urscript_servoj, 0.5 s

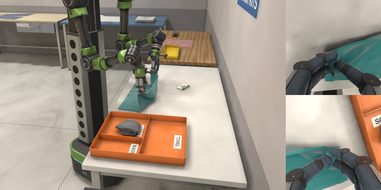R joints 0 7 107 36 -109 88, 523 -170 122, 19 -8 -98, 20 -97 12, 0, tips 0 -11 144, 12 2 146, -12 3 147. L joints -3 -11 127 38 -99 120, 391 140 125, 0 1 -100, 27 -96 -1, 0, tips 0 9 144, 12 -4 147, -12 -3 146. Torso joints 666. Base. Camera 1372 -1285 762, -55 72 -43, 80 61 0
servoj([-0.0021, 0.1282, 1.8750, 0.6345, -1.9023, 1.5426]) # right
rq_move(255) # right
set_thumb([0.000, -0.011, 0.144]) # right
set_index([0.012, 0.002, 0.146]) # right
set_middle([-0.012, 0.003, 0.147]) # right
servoj([-0.0488, -0.1900, 2.2180, 0.6597, -1.7290, 2.0974]) # left
rq_move(255) # left
set_thumb([0.000, 0.009, 0.144]) # left
set_index([0.012, -0.004, 0.147]) # left
set_middle([-0.012, -0.003, 0.146]) # left
set_torso([0.666])
set_base([0.000, 0.000, 0.0000])

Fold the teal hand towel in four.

servoj([0.1272, -0.0807, 1.9839, 0.6874, -1.8931, 1.4102]) # right
set_thumb([0.000, 0.008, 0.134]) # right
set_index([0.012, -0.011, 0.139]) # right
set_middle([-0.012, -0.015, 0.138]) # right
servoj([-0.1993, -0.4016, 2.2620, 0.6336, -1.5573, 2.0534]) # left
set_thumb([0.000, -0.010, 0.134]) # left
set_index([0.012, 0.012, 0.138]) # left
set_middle([-0.012, 0.012, 0.138]) # left
